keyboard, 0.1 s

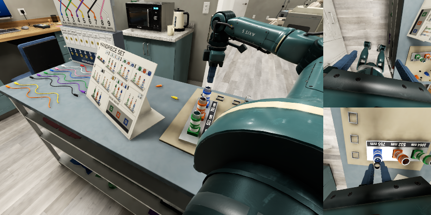R 205 290 570, 0 100 0, -18 0 -98, 19. L -241 54 129, 0 100 0, 68 0 73, 110. Base. Head -47 38. Camera 455, 0 62 79, 100 0 0

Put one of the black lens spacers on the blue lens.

R> f6 x5
